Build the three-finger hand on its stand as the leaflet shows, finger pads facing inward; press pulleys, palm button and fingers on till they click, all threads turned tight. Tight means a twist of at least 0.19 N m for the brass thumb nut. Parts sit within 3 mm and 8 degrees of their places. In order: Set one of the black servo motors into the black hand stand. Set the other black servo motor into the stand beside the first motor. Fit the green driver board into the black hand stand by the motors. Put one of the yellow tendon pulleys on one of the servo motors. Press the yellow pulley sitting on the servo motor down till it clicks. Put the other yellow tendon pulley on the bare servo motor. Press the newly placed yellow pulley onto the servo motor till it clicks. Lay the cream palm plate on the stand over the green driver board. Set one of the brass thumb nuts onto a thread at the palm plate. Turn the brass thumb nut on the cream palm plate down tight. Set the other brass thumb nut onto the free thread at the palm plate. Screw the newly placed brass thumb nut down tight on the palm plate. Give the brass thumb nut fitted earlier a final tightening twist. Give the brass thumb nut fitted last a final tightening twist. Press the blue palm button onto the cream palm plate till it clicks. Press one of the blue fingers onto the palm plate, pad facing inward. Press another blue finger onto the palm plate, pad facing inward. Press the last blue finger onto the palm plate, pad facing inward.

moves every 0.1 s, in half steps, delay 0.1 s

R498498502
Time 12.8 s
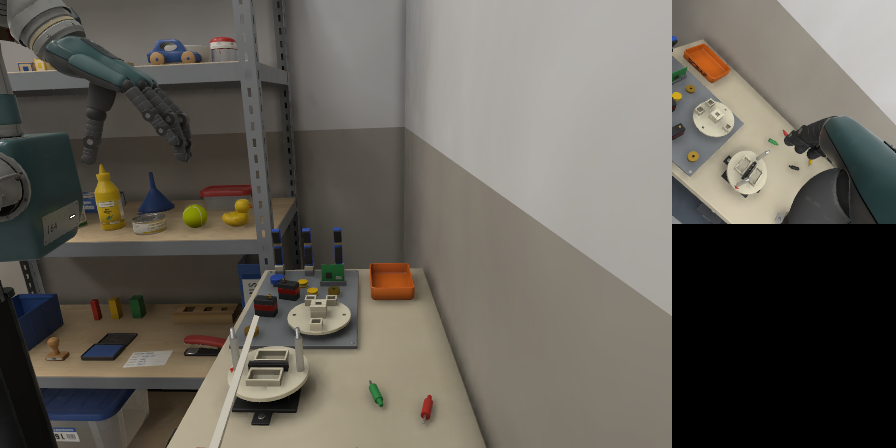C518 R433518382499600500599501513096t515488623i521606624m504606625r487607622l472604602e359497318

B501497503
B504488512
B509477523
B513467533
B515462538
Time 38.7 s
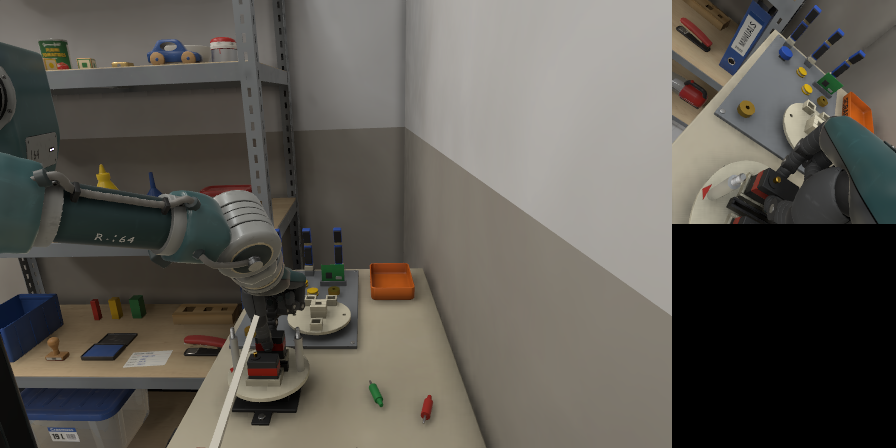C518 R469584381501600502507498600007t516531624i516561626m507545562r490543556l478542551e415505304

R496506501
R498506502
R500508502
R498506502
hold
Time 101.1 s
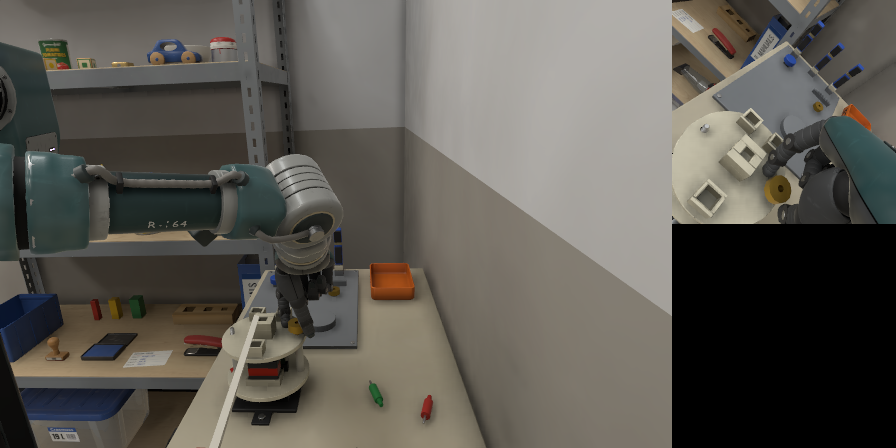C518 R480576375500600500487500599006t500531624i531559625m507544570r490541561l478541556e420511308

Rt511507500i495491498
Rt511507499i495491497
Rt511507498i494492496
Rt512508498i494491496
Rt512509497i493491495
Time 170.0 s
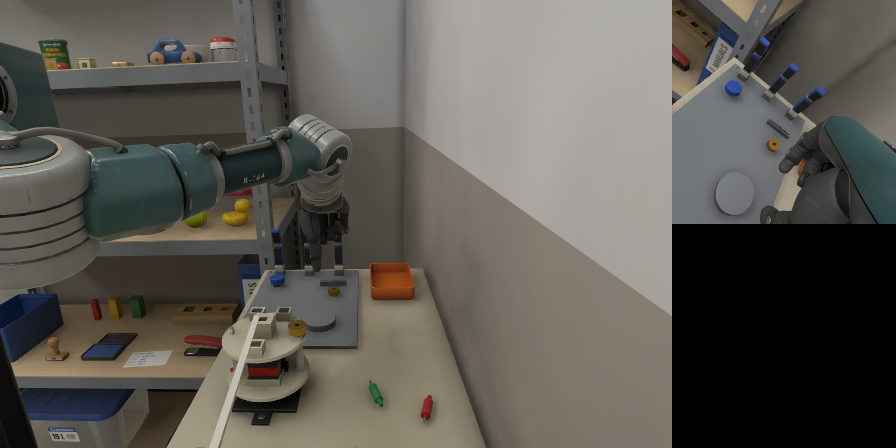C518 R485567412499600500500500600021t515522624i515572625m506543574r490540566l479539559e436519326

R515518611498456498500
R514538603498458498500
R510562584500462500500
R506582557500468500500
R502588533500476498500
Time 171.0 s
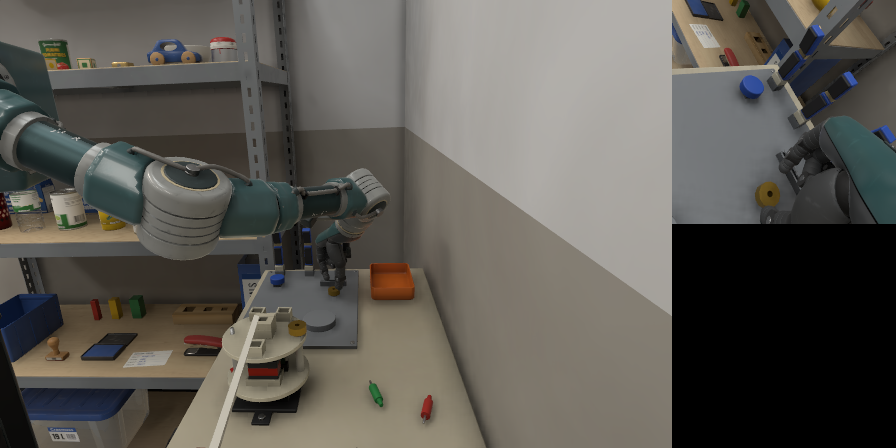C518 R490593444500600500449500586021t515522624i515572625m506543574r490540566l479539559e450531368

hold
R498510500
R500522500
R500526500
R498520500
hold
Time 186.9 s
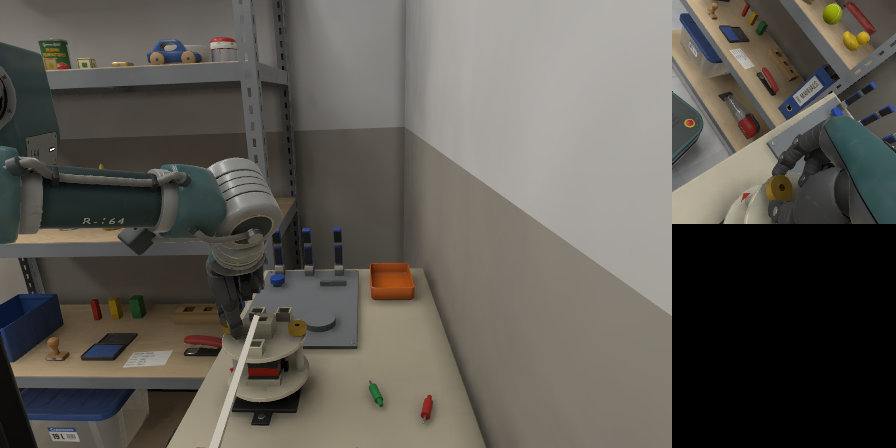C518 R457576375498600501461498592008t511530624i520563625m507544572r490541564l479541557e411507302

Rt507513496i498489497
Rt503498500i498503501
Rt502495500i499506501
Rt500495500i500505500
Rt493497500i505503500
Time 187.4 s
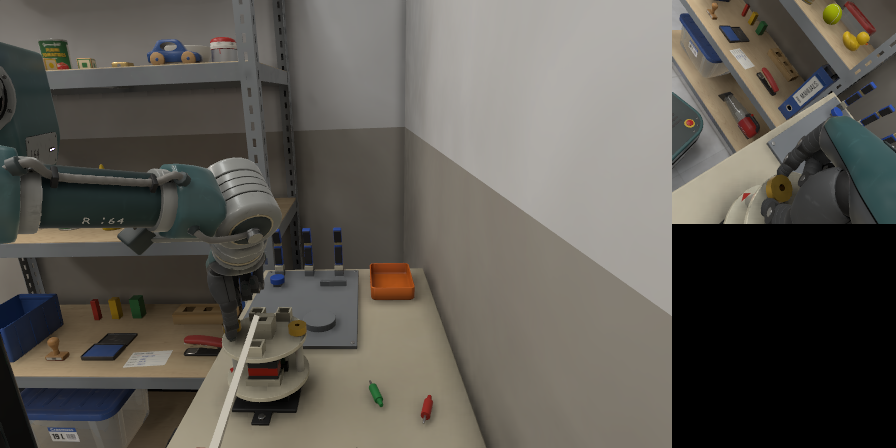C518 R457576375498600501462498592014t517527624i515567626m507544572r490541564l479541557e411507302

Rt487502500i512498500
Rt484506500i515494500
Rt489508499i511492499
Rt497509500i502491499
Rt506511499i496489497
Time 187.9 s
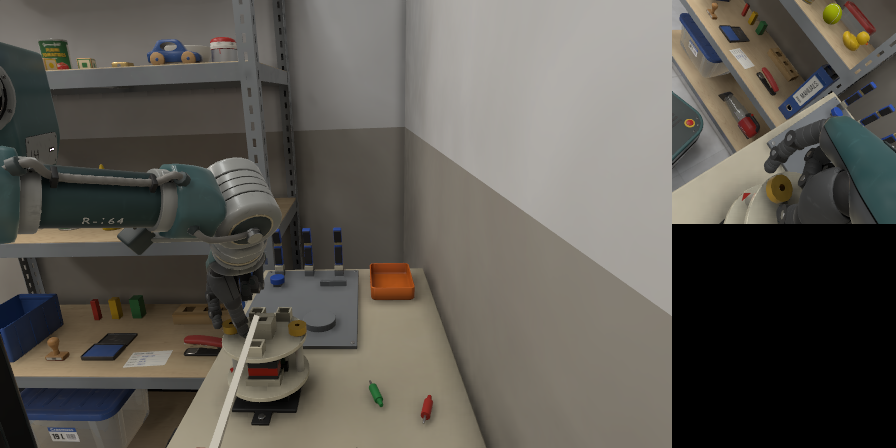C518 R457576375498600501462498592007t500531624i531562625m507544572r490541564l479541557e411507302

Rt510512499i493488497
Rt511508499i495492498
Rt510507499
Rt511507499i495493497
Rt511508498i494493496
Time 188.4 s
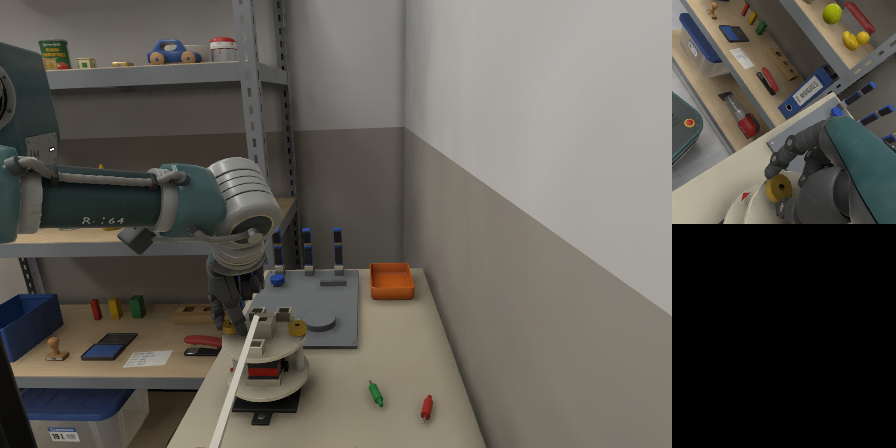C518 R457576375498600501462498592002t504534624i528558625m507544572r490541564l479541557e411507302

Rt512509497i493493496
Rt512510496i493492496
Rt512511496i494491496
Rt511512496
Rt509513496i498488497
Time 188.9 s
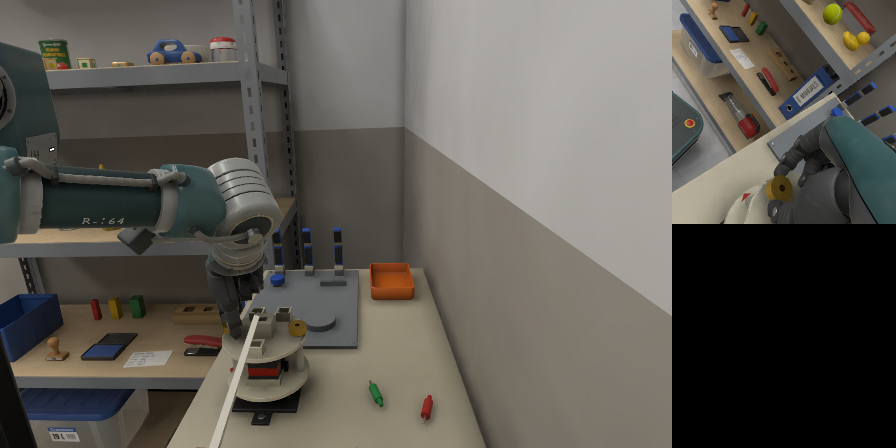C518 R457576375498600501461498592009t512530624i517563625m507544572r490541564l479541557e411507302

Rt504499500i498501501
Rt503496500i499504500
Rt501495500i500505500
Rt496496500i503503500
Rt489500500i510500500
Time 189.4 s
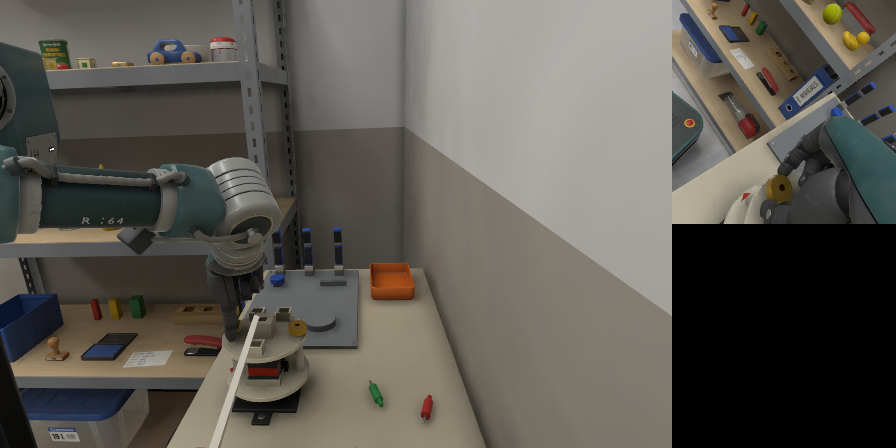C518 R457576375498600501462498592014t517526624i515567625m507544572r490541564l479541557e411507302

Rt484505500i514495500
Rt485508499i513493499
Rt494509499i506492499
Rt503510499i498490498
Rt509512499i493488497
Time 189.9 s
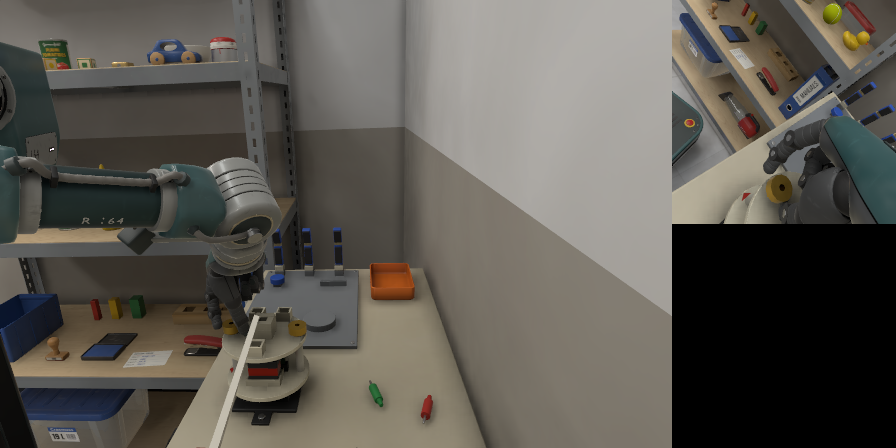C518 R457576375498600501462498592004t500533624i531560625m507544572r490541564l479541557e411507302

Rt511508500
hold
Rt511507499i495493497
Rt511508498i494493497
Rt512509497i494492496
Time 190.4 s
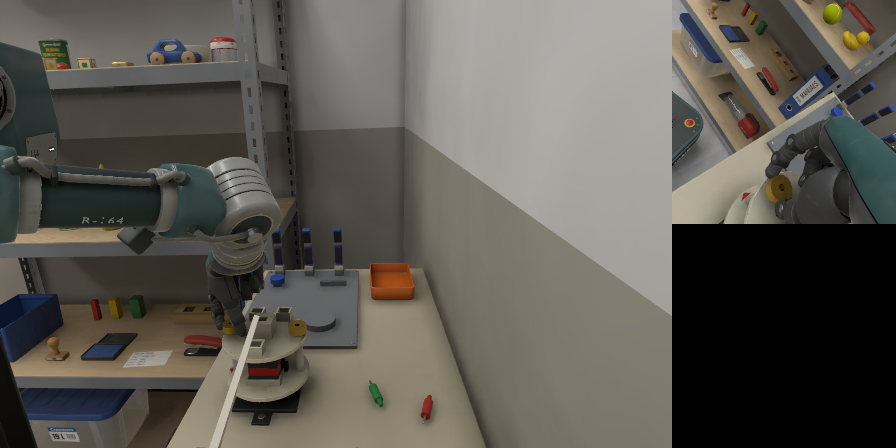C518 R457576375498600501462498592004t504533625i527559625m507544572r490541564l479541557e411507302

Rt512510496i494492496
Rt511511496i494491496
Rt510512496i494490496
Rt509513496i497489497
Rt503500500i497501501
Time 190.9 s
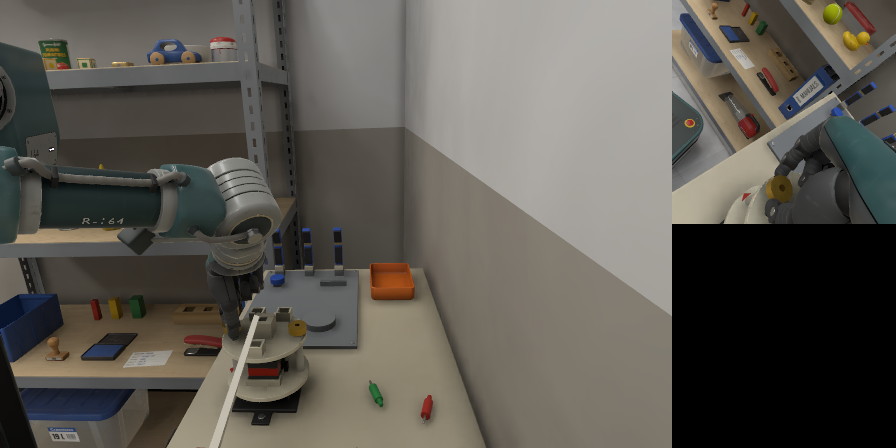C518 R457576375498600501462498592010t515529624i516564625m507544572r490541564l479541557e411507302

Rt502498499i499503500
Rt501495500i499505500
Rt499496500i501504500
Rt492498500i507502500
Rt486503500i513497500
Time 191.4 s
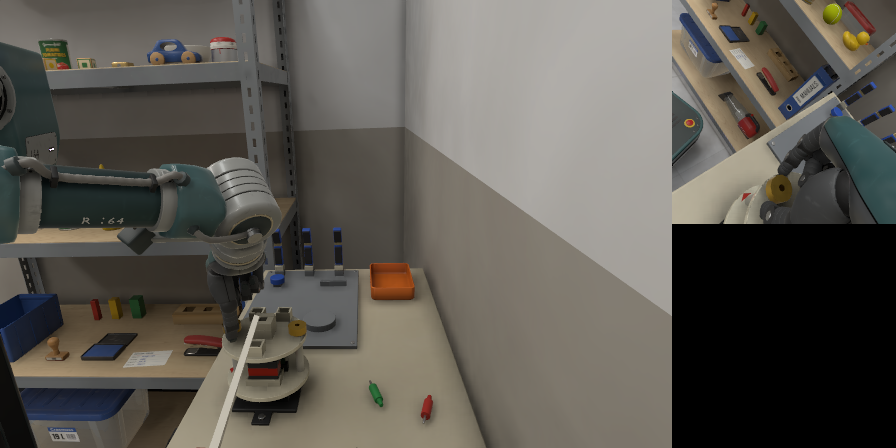C518 R457576375498600501462498592017t516525624i516569626m507544572r490541564l479541557e411507302

Rt484507500i514493500
Rt490509500i509492500
Rt499510500i501491499
Rt507512499i495488497
Rt510512498i493488496
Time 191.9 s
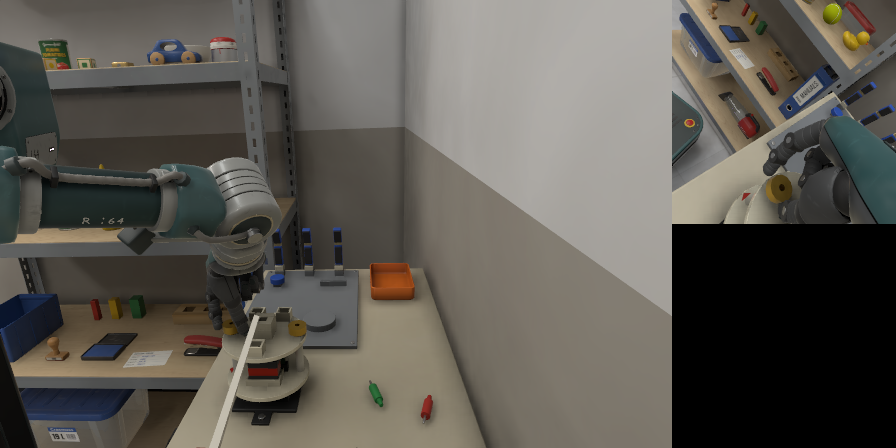C518 R457576375498600501462498592002t501534624i530559625m507544572r490541564l479541557e411507302

Rt511507499i495493497
hold
Rt511507499i495493497
Rt511508498i494493497
Rt512509497i494493497
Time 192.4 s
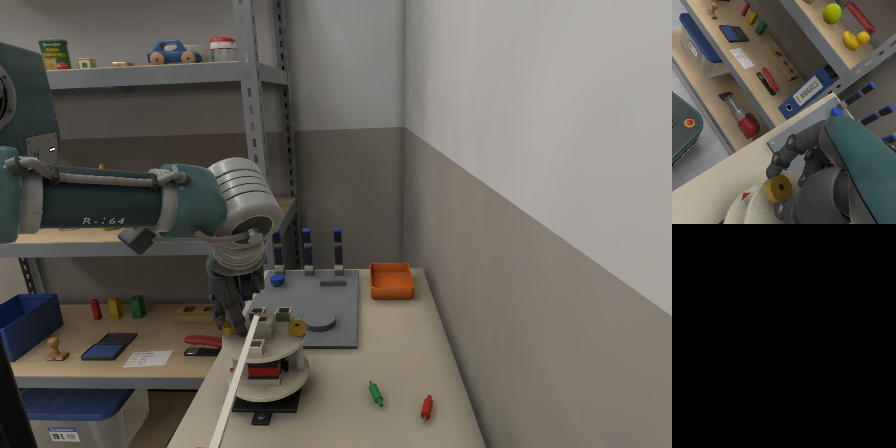C518 R457576375498600501462498592004t505533625i526559625m507544572r490541564l479541557e411507302

Rt512510496i494492496
Rt512511496i495491496
Rt510512496i496489496
Rt508513496
Rt503498500i498502500
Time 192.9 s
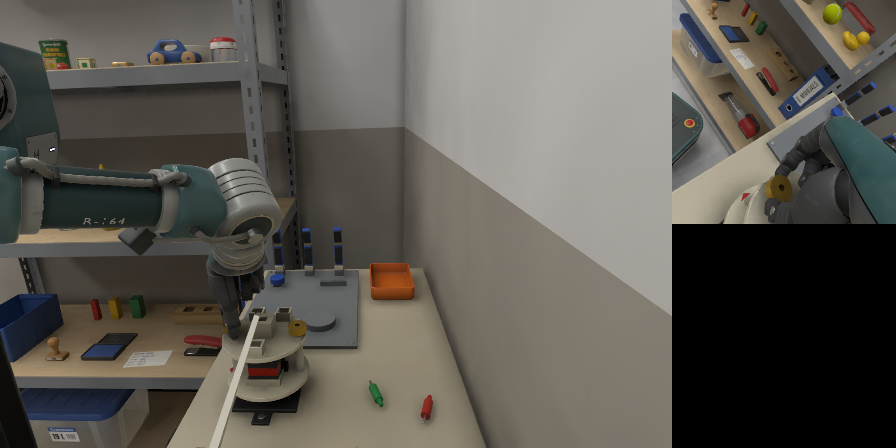C518 R457576375498600501461498592009t515530624i516563625m507544572r490541564l479541557e411507302

Rt502495500i499505500
Rt500495500i499505500
Rt495497500i504503500
Rt488501500i511499500
Rt484506500i515495500
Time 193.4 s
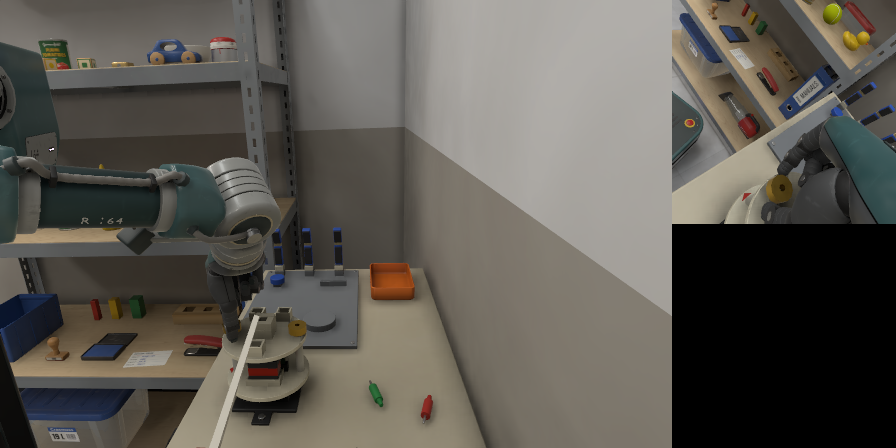C518 R457576375498600501462498592016t514525624i518569625m507544572r490541564l479541557e411507302

Rt486508500i512493500
Rt495509499i504492499
Rt505511499i497489498
Rt510512498i493487497
Rt511507500i494492498
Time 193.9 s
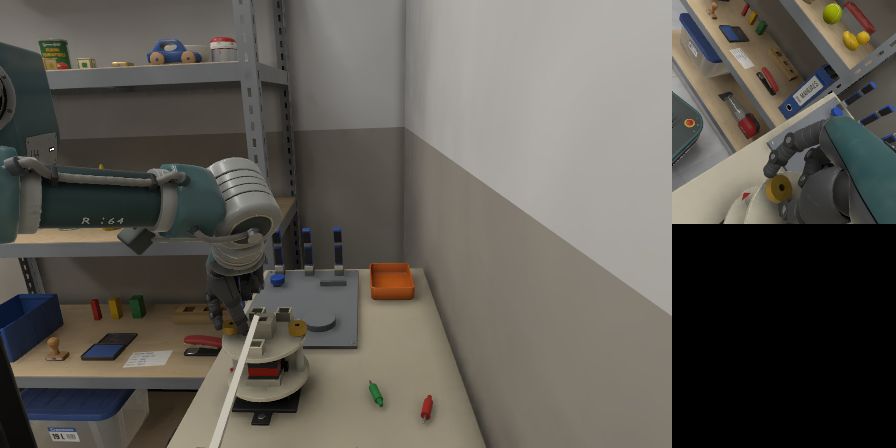C518 R457576375498600501462498592000t501535624i529557624m507544572r490541564l479541557e411507302

Rt511507499
Rt511507499i495493497
Rt512508498i495493497
Rt512508497i494492496
Rt513509497i494492496
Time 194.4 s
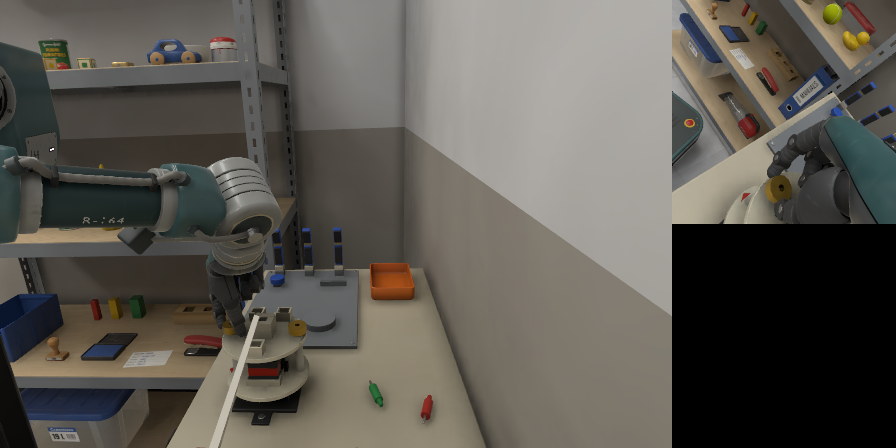C518 R457576375498600501462498592005t505533624i525560625m507544572r490541564l479541557e411507302

Rt512511496i494491496
Rt511512496i495489496
Rt510513496
Rt505499500i498501500
Rt503497500i499504500
